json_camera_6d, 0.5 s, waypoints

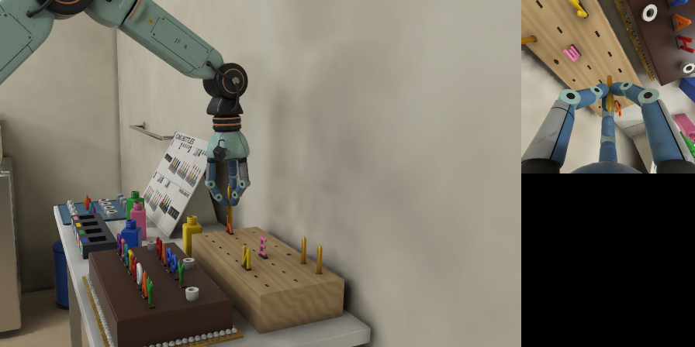R -65 55 1076, 3 98 20, -79 -10 60, 4, tips 0 -8 146, 10 6 146, -9 5 146. Base. Camera 433, 2 -98 -17
{"arm": {"position": [-0.065, 0.055, 1.076], "rotation": [-0.606, 0.178, -0.775, -0.795, -0.096, 0.599], "gripper": 0.004, "thumb": [0.000, -0.008, 0.146], "index": [0.010, 0.006, 0.146], "middle": [-0.009, 0.005, 0.146]}, "base": [0.000, 0.000, 0.000]}

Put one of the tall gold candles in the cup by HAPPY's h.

{"arm": {"position": [-0.213, 0.076, 1.104], "rotation": [-0.600, 0.160, -0.784, -0.800, -0.102, 0.591], "gripper": 0.000, "thumb": [0.000, 0.001, 0.142], "index": [-0.002, -0.001, 0.139], "middle": [0.004, -0.001, 0.139]}, "base": [0.000, 0.000, 0.000]}
